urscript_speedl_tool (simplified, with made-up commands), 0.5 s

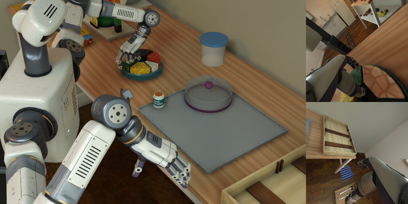R 11 823 825, 0 100 0, 100 0 -10, 96, tips 15 -12 123, 21 106 124, 4 106 125, -13 107 122, -28 104 102. L -111 1107 1785, 1 100 -3, 83 1 56, 70, tips 15 -4 125, 24 -89 126, 6 -89 125, -10 -41 63, -22 -40 57. Base. Camera 1156, 0 59 81, 100 1 0

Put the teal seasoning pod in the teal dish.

right: speedl(in_tool([0.000, 0.000, 0.000, 0.00, 0.00, 0.00]), a=5)
right: rq_move(0)
right: set_thumb([0.000, 0.000, 0.000])
right: set_index([0.000, 0.000, 0.000])
right: set_middle([0.000, 0.000, 0.000])
right: set_ring([0.000, 0.000, 0.000])
right: set_little([0.000, 0.000, 0.000])
left: speedl(in_tool([-0.159, -0.020, -0.081, -0.01, 0.02, -0.16]), a=5)
left: rq_move(68)
left: set_thumb([0.000, 0.000, 0.000])
left: set_index([0.000, 0.000, 0.000])
left: set_middle([0.000, 0.000, 0.000])
left: set_ring([0.000, 0.003, 0.003])
left: set_little([0.001, 0.001, 0.003])
set_base([0.000, 0.000, 0.000])
